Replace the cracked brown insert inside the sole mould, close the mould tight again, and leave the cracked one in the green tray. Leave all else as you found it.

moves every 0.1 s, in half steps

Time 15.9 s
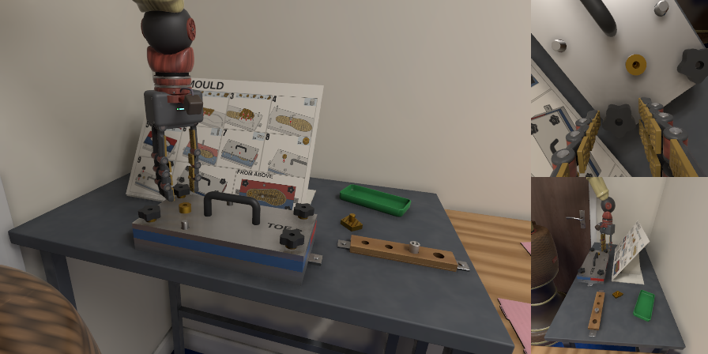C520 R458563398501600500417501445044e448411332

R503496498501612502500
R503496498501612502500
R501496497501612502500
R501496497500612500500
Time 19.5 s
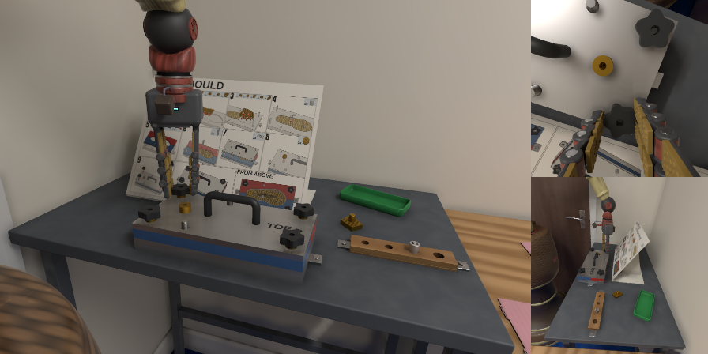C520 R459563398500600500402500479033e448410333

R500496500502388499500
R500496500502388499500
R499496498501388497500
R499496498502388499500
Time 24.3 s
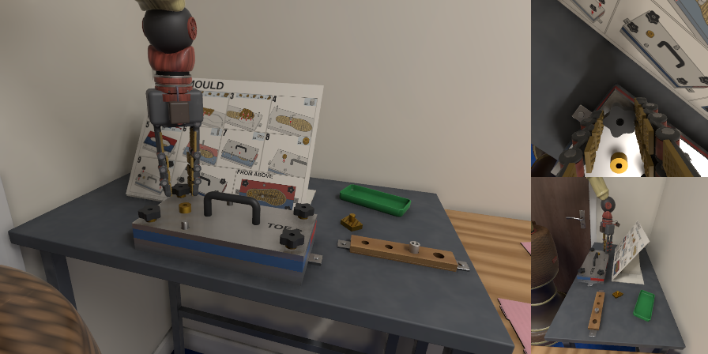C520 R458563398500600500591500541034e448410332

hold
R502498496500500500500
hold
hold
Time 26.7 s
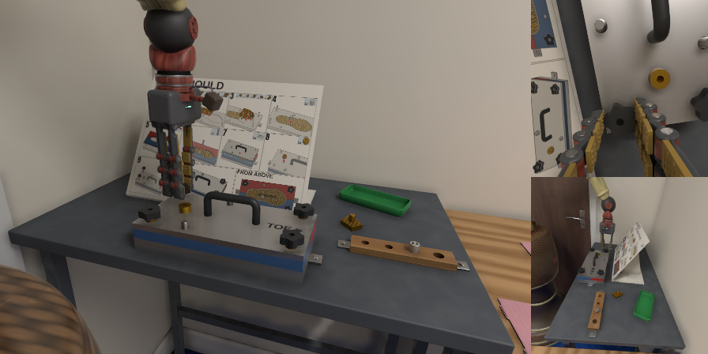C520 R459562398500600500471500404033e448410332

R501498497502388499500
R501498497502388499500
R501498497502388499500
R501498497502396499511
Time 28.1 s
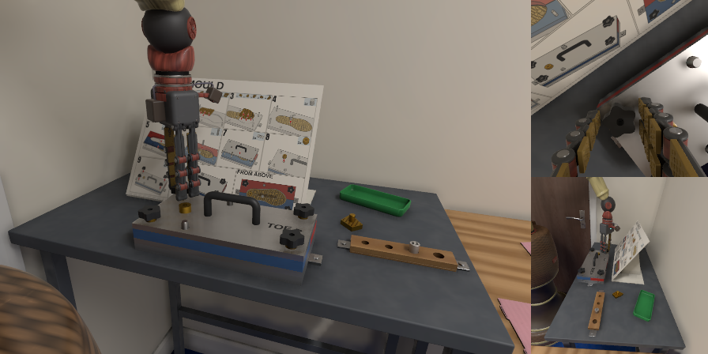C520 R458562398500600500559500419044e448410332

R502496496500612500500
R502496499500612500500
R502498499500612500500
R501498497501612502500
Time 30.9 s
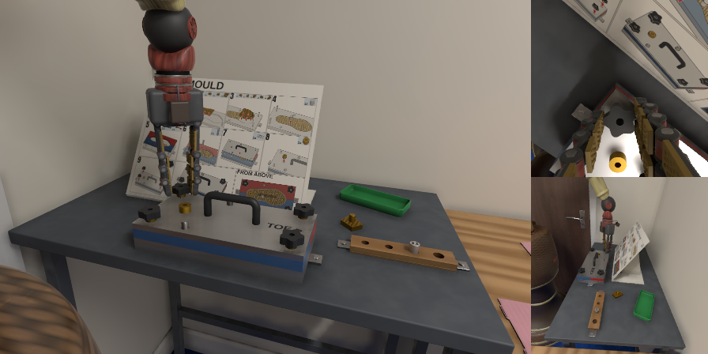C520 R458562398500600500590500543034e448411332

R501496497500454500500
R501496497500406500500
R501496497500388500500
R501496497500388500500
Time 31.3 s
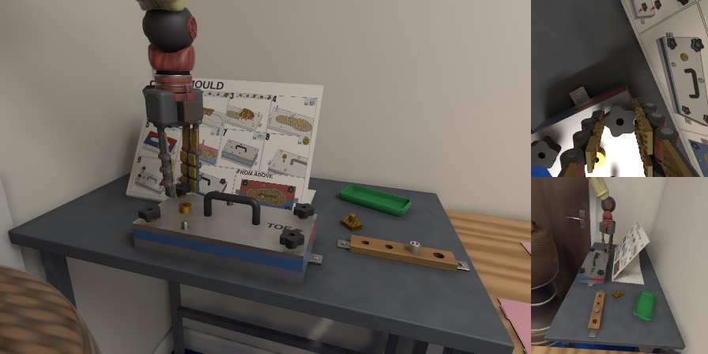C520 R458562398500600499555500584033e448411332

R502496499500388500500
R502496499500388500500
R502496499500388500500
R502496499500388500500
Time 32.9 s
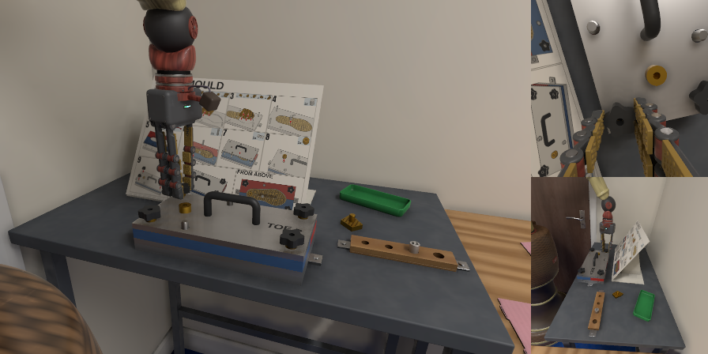C520 R459562398500600500464500407033e448411332

R501492497502388499500
R501492497502388499500
R501492497502388499500
R501492497502388499500
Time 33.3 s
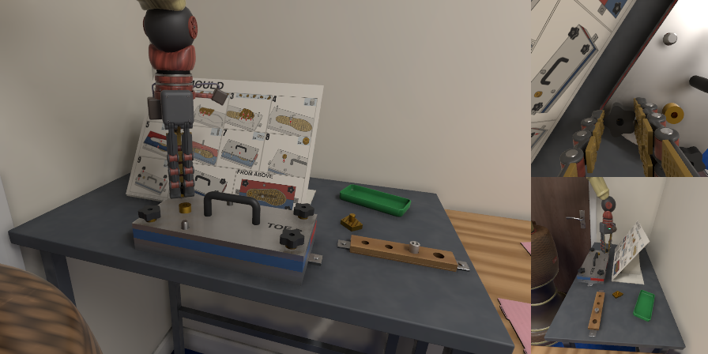C520 R458562398500600499535500406033e448411331

R501492497502388499500
R501492497502396499500
R502492496502434499500
hold
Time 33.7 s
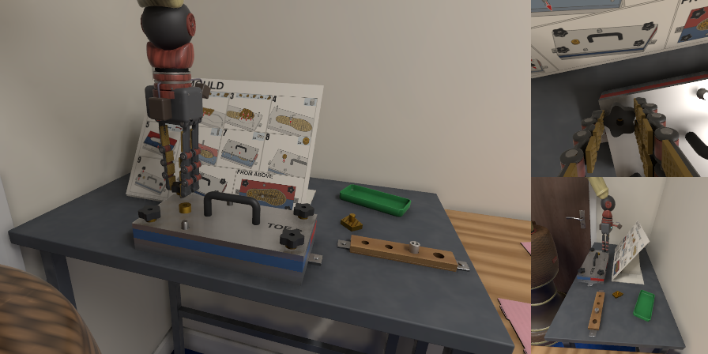C520 R458561398500600500591500458033e448410331

hold
hold
hold
hold
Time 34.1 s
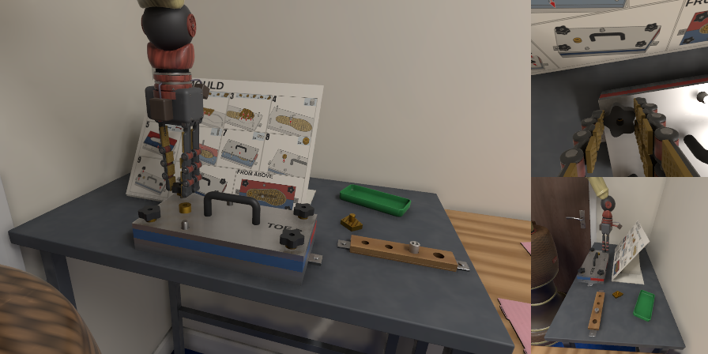C520 R458562398500600500592500461033e448410331

R501482497
R501468497500508500500
R496468498500532500500
R490478500499560503500
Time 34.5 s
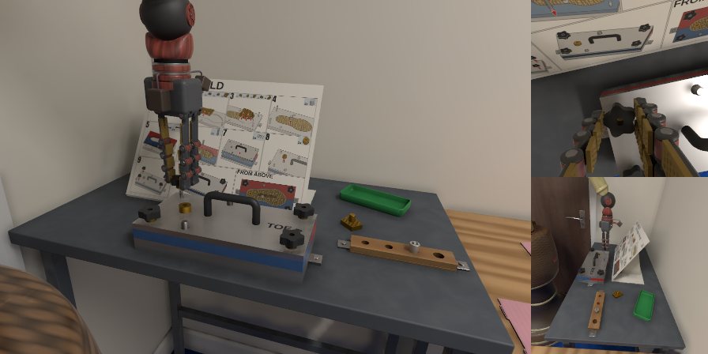C520 R458557398501600500588500452033e447408328

R478488503499584503500
R467492505500600500500
R460498505500608500500
R457504508501610502500
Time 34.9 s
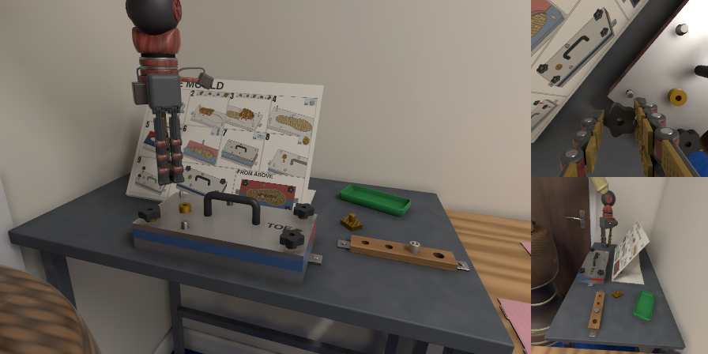C520 R451556399501600500535500406033e444407328

R458510507501610502500
R463516506501610502500
R467524505501610502500
R472530505501610502500
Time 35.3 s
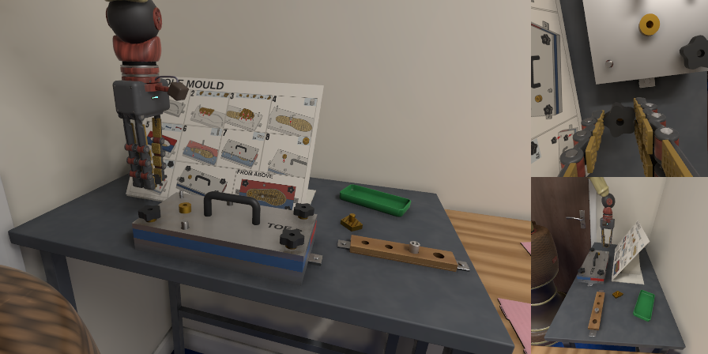C520 R443560401501600500455500410033e440410332

R477534501501610502500
R479536502501608502500
R484538501501604502500
R490536500501596502500
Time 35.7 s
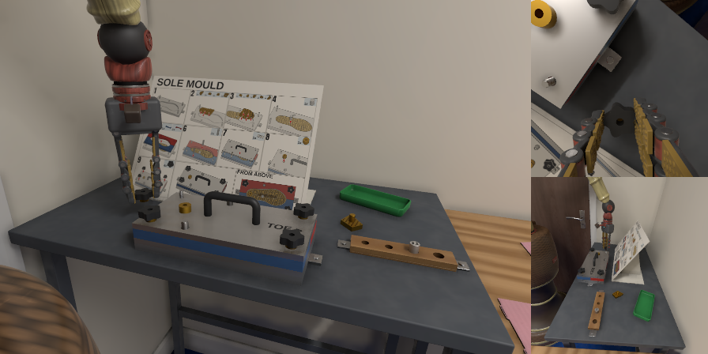C520 R438569402501600500405501470033e438415337

R494528499501578502500
R499520498501558502500
R501516497501532502500
R501516497500512500500
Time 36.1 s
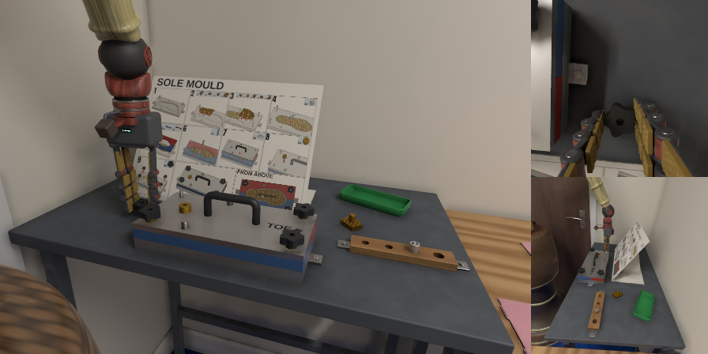C520 R437575402500600500401500514033e438419340

R501510497
R501502497500500500511
hold
hold
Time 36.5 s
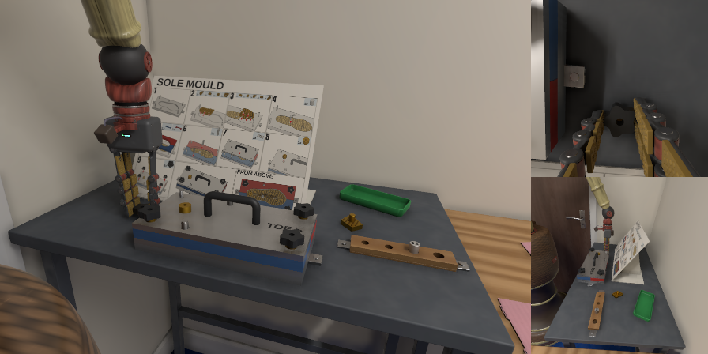C520 R437576402500600499401500515033e438420341

hold
hold
hold
hold
hold
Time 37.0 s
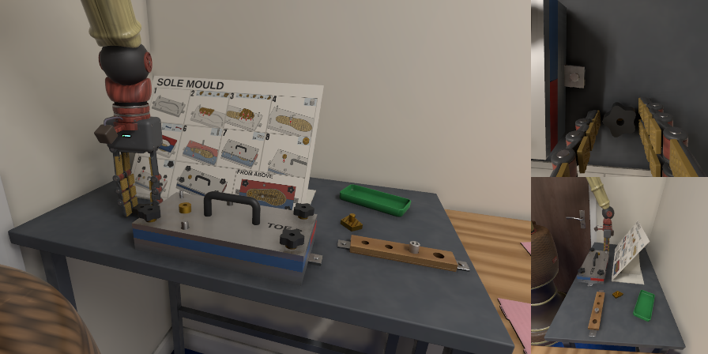C520 R437576402500600499401500515044e438420341

R502478499
R502462499500502500500
R501460497500512500500
R503470493500526500500
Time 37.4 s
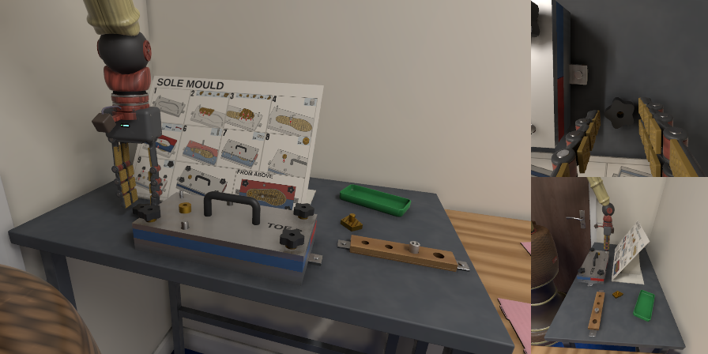C520 R437571402500600499402500518044e438417338

R506468491500550500500
R510466483501572502500
R514464474501588502500
R518464466500598500500
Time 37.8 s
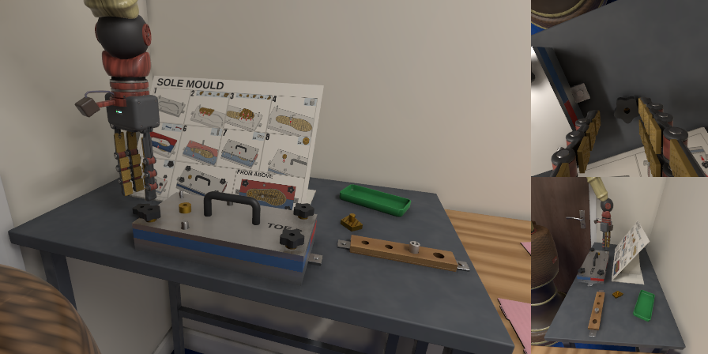C520 R438565400500600500417500556044e439412333

R519466460498600501500
R521470459498600501500
R521474459500600500500
R521478456500602500500
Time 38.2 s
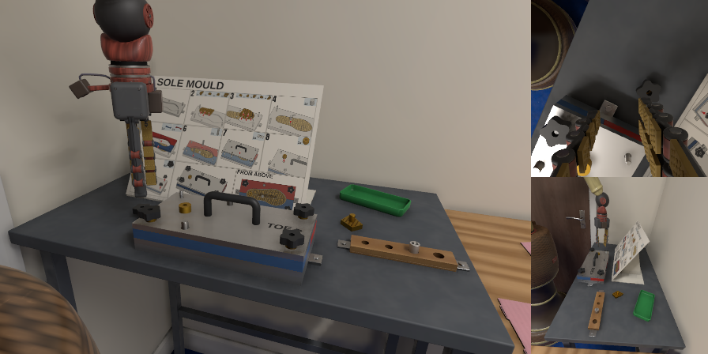C520 R443558391500600500486500599044e440406325

R523482455498602501500
R524486454498600501500
R524490454500598500500
R523492455500596500500
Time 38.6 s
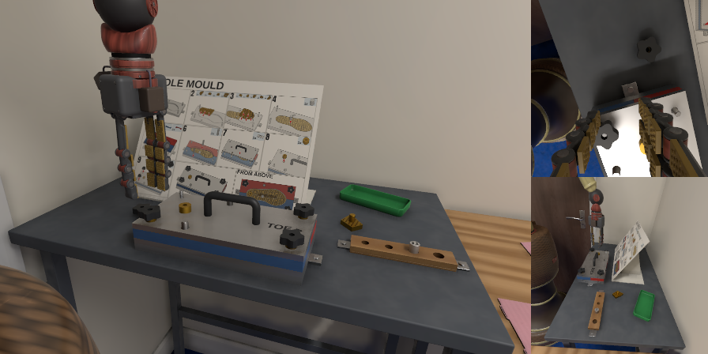C520 R448556381500600500558500582044e443402317

R519492460500584500500
R516492467498568501500
R513494477498550501500
R509496484500532500500
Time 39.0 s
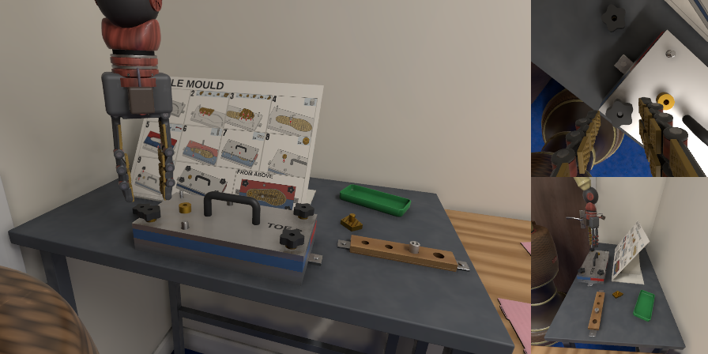C520 R451555375499600500591501541044e444400313

R505498489499516498500
hold
R502496499500500500500
hold
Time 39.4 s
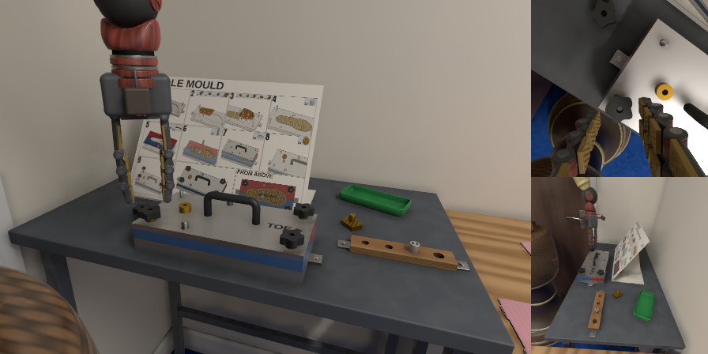C520 R452555374500600500594500535044e444400312

hold
R501514497
R501530497
R501532497
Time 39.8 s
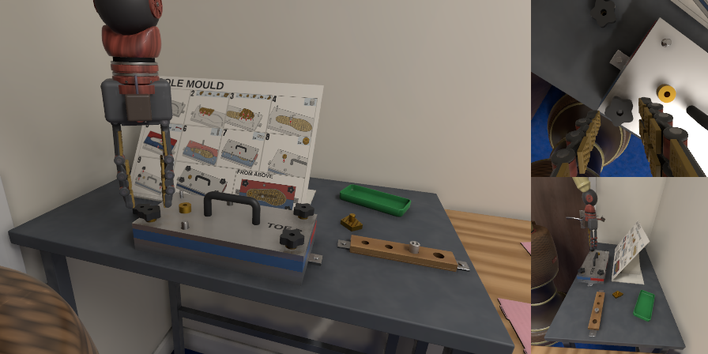C520 R452558374500600500594500535044e444401315

R501524497500500500479
R501518497
R501512497
hold
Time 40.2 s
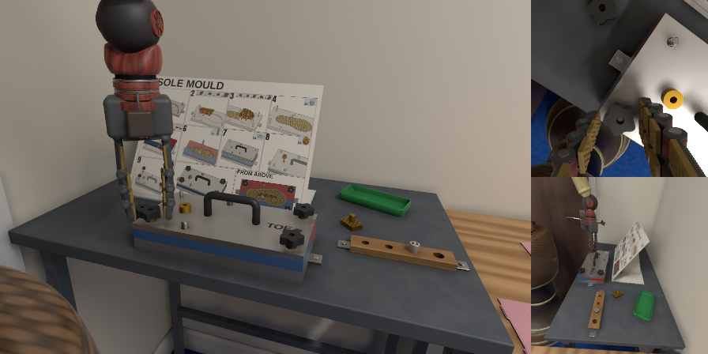C520 R451563374500600500594500535042e445404318

R502500499
hold
hold
hold
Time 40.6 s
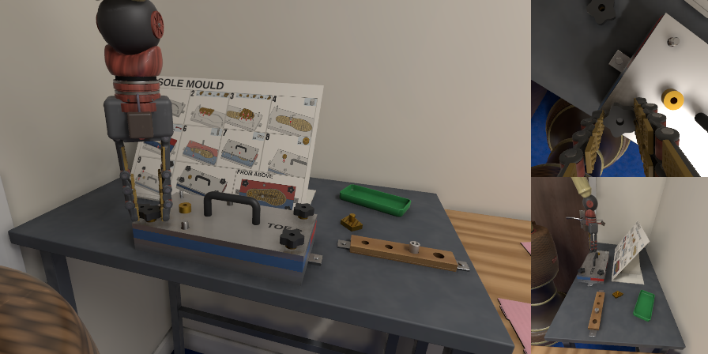C520 R451563374500600500594500535034e445404319

hold
R502498499502454499500
R502498499502406499500
R502498499502388499500
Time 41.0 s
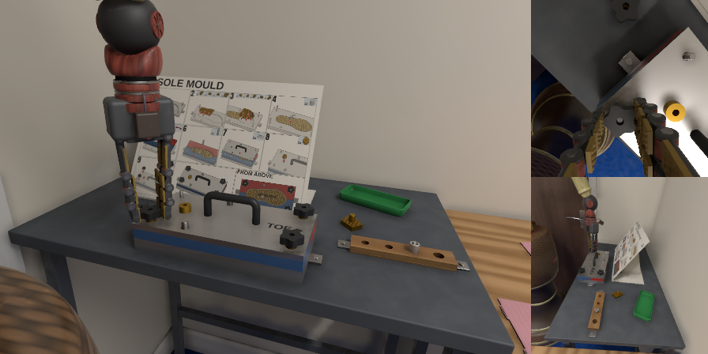C520 R451563374500600500583500555033e445404319

R502498499502388499500
R502498499500388500500
R502498499500388500500
R502498499500388500500
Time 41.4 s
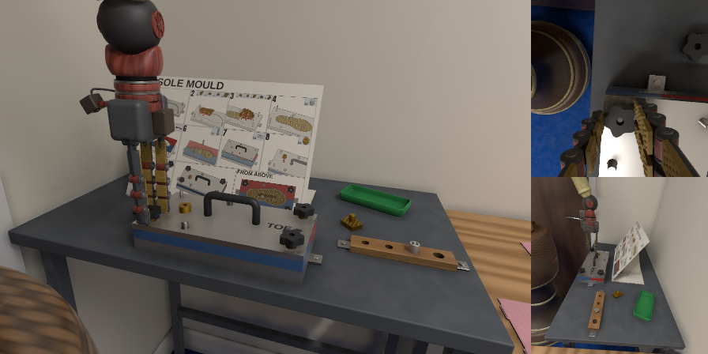C520 R452563374500600500504500600033e445404319

R501498497500388500500
R501498497502388499500
R501498497502388499500
R501498497500388500500
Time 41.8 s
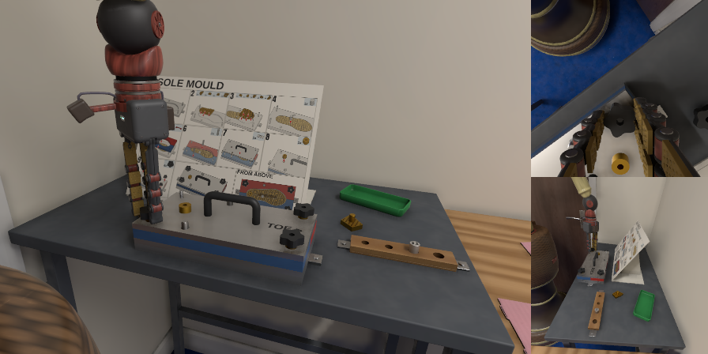C520 R452563374500600500429500570033e445404318

R501498497500388500500
R501498497500388500500
R501498497499388498500
R501498497499388498500
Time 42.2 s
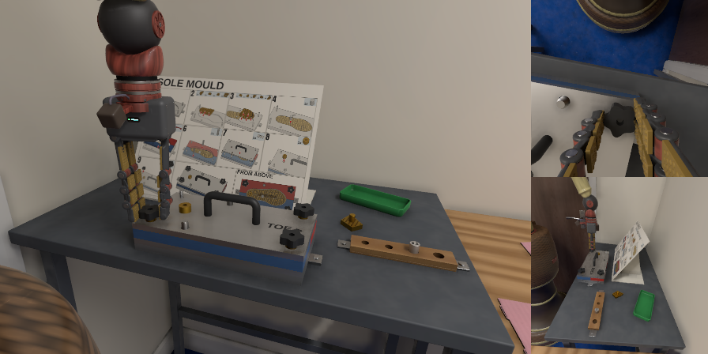C520 R452563374500600500400500504033e445404318

R501498497501388497500
R501498497501388497500
R501498497501388497500
R501498497501388497500
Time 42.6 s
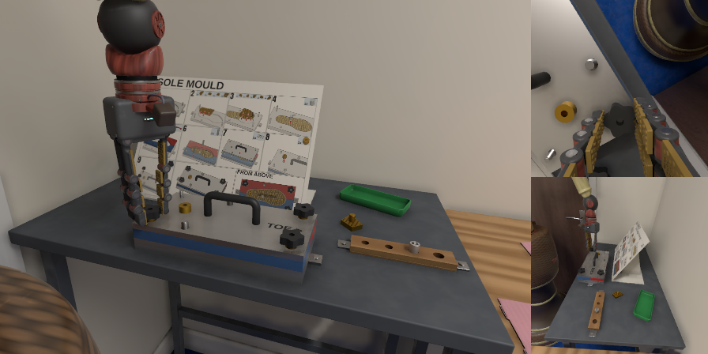C520 R452563374500600499438499422033e445404319

R501498497502388499500
R502498496502388499500
R502498496502388499500
R502498496502388499500
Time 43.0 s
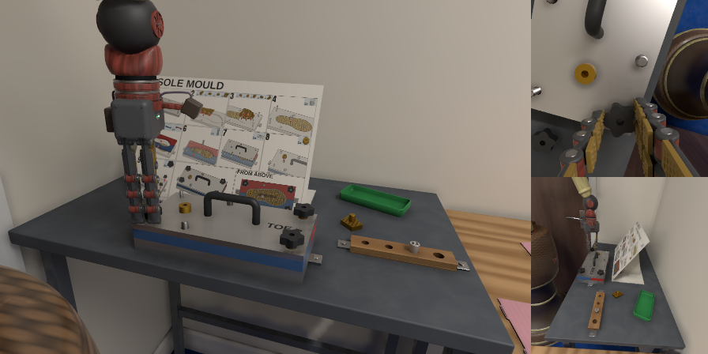C520 R451563374500600499516499401033e445404318

R502498496502396499511
R502498496502432499500
R502498496502472499500
hold
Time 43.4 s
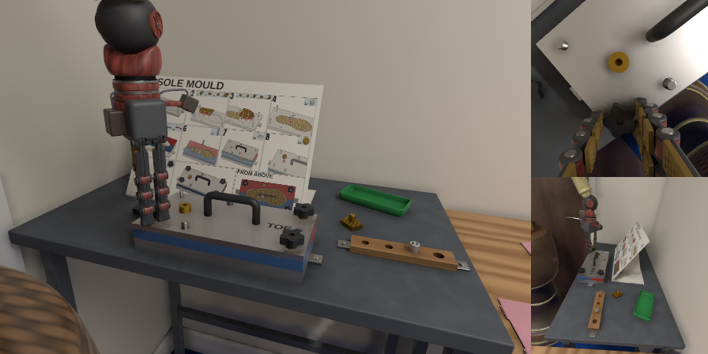C520 R451563374500600500563500423037e445404318

R502496499500498500500
hold
hold
hold
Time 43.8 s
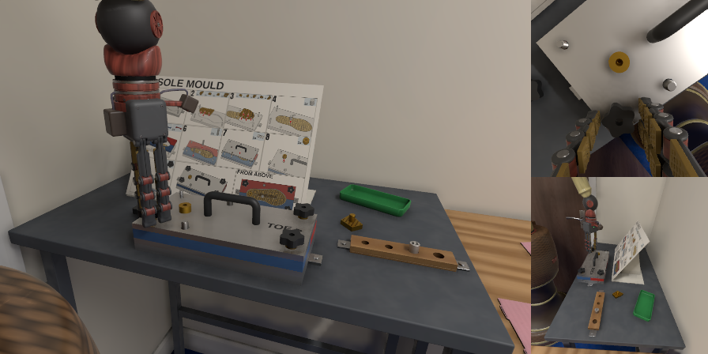C520 R452563374500600500564499423044e444404318

hold
R501496497501548502500
R501496497501594502500
R503498498500612500500
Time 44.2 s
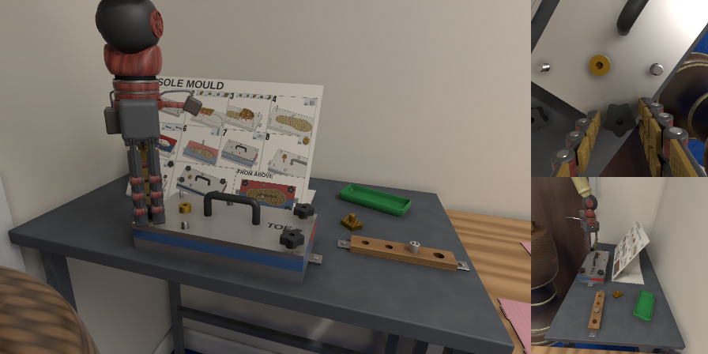C520 R451563374500600500525500403044e445404318

R503498498500612500500
R502498499500612500500
R501496497500612500500
R501496497500612500500
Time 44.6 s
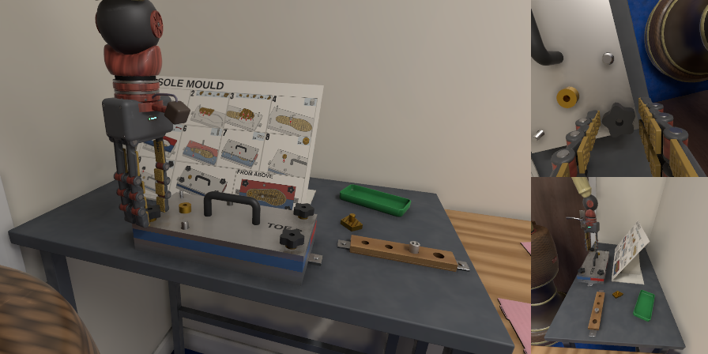C520 R452563374500600499454500411044e444404318

R501496497501612502500
R502498499501612502500
R503498498500612500500
R502498496500612500500
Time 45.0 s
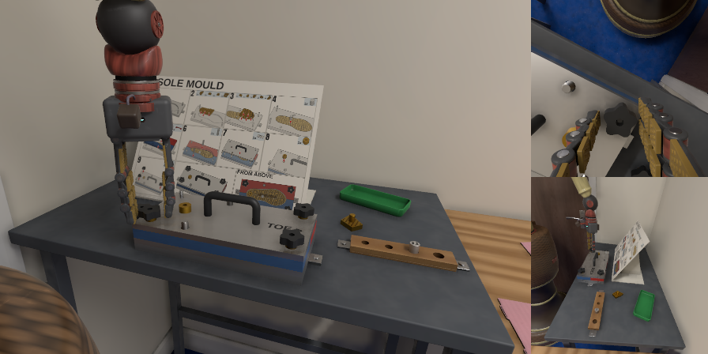C520 R452563374500600500401500486044e445404318

R501496497500612500500
R501496497501612502500
R502496499501610502500
R502498496501610502500
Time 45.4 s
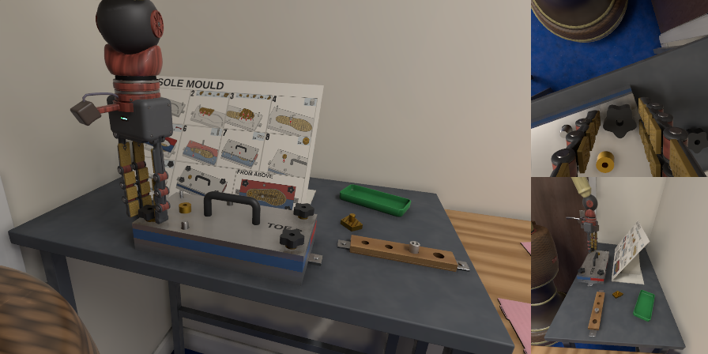C520 R452563374500600500423500563044e445404318

R501498497500612500500
R501498497500612500500
R502496499501612502500
R502496499501612502500
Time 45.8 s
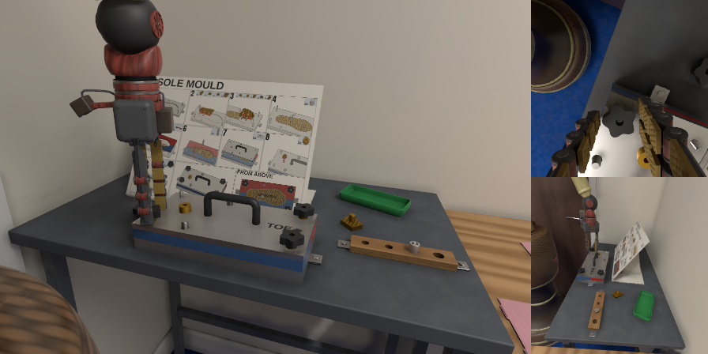C520 R452563374500600500496500600044e445404318

R501496497501612502500
R501498497500612500500
R501498497500612500479
R502496499501612502500
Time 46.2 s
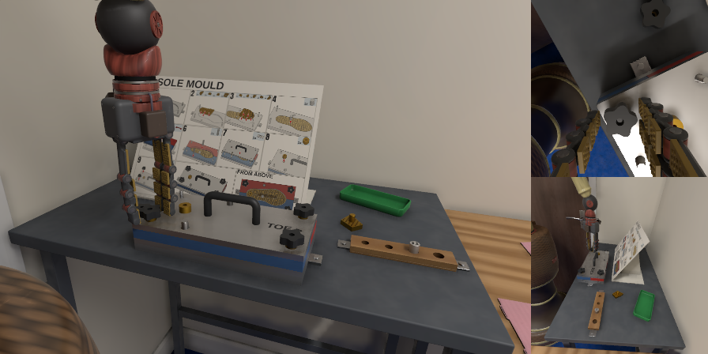C520 R451563374500600500571500570044e445404318

R502496499501604502500
R501498497500566500500
R501498497500524500500
hold
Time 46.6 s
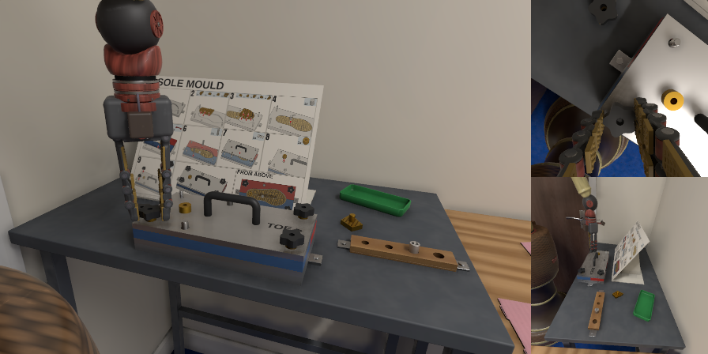C520 R451563374500600500593500536034e445404318

hold
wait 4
R502498499
hold
hold
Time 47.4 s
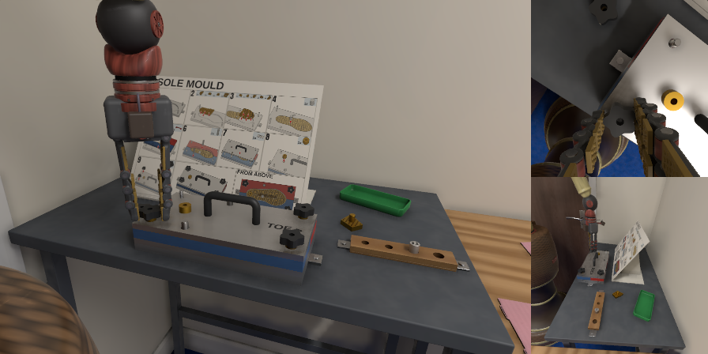C520 R451563374500600500593500537033e445404318

R502498499500454500500
R502498499500406500500
R502498499500388500500
R500498500502388499500
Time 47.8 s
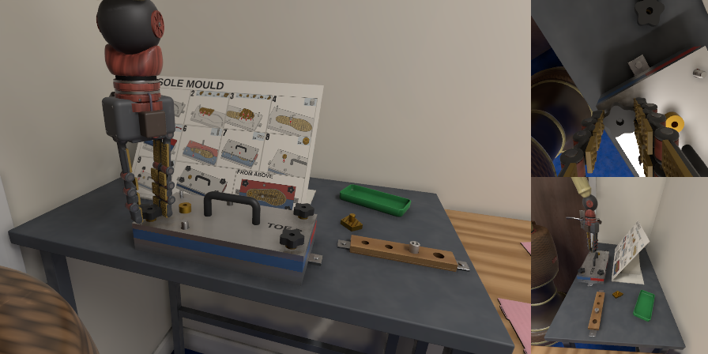C520 R452563374500600500568500573033e445404318

R500498500502388499500
R500498500500388500500
R500498500500388500500
R500498500500388500500
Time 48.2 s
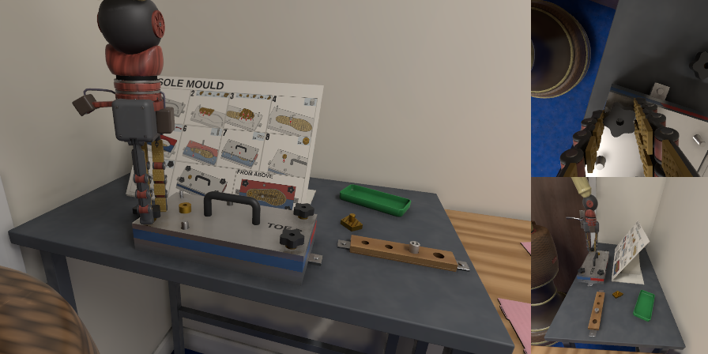C520 R452563374500600500482500598033e445404318

R500498500502388499500
R499498498502388499500
R499498498500386500500
R499498498500388500500
